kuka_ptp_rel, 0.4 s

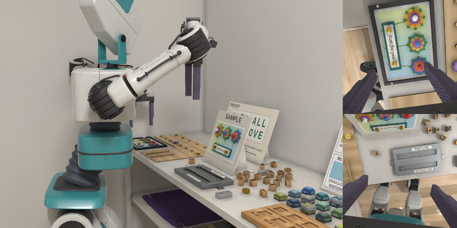R joints 122 6 -83 82 -59 103 -99, 371 31 304, 0 0 -100, 0 -100 0, 128. L joints 66 124 -66 126 103 -85 111, 213 504 110, 1 0 -100, 96 28 1, 97. Torso joints 299. Base. Camera 59 -1370 448, 16 98 -15, 99 -16 0

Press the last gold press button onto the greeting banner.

R: PTP_REL {A1 0.00, A2 -0.04, A3 -0.01, A4 -0.05, A5 0.00, A6 0.01, A7 -0.02}
L: PTP_REL {A1 -1.31, A2 -2.98, A3 12.15, A4 -6.39, A5 5.06, A6 -10.72, A7 -0.67}
L: GRIP(128.0)
